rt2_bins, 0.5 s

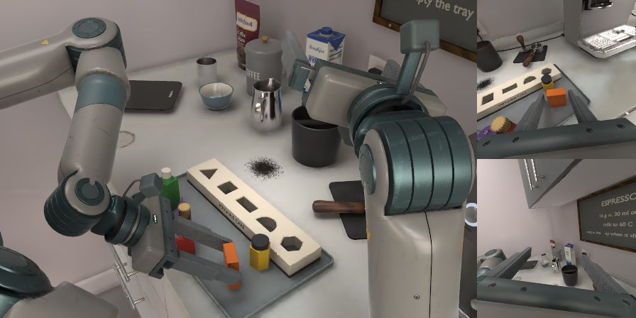R 527 -365 387, 76 65 -7, 61 -74 -29, 128. L 408 -265 51, 61 -49 -62, -64 -77 -1, 61. Camera 17 -610 619, 63 52 -58, 62 -78 -1

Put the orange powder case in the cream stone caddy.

0 128 128 128 128 128 128 0 130 125 129 166 174 132 134
